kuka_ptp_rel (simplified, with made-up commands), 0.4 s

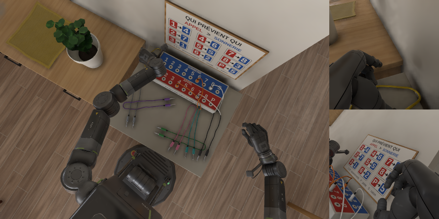R joints 98 46 -123 70 38 52 56, 611 -172 197, 34 72 -60, 25 55 80, 10, tips 17 29 106, 18 65 108, 6 43 74, -10 41 66, -21 39 60. L joints 64 30 -57 51 10 -84 131, 667 449 31, 48 17 -86, 22 -97 -7, 71, tips 15 12 123, 15 -103 124, 6 -43 74, -10 -40 66, -22 -39 60. Torso joints 272. Base. Camera 339 71 1050, 12 10 -99, 64 -77 0

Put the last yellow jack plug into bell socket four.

R: PTP_REL {A1 -0.05, A2 -0.15, A3 0.00, A4 -0.20, A5 0.01, A6 0.04, A7 0.07}
R: GRIP(10.6)
L: PTP_REL {A1 -1.17, A2 1.18, A3 0.44, A4 -0.49, A5 -0.02, A6 2.03, A7 -0.14}
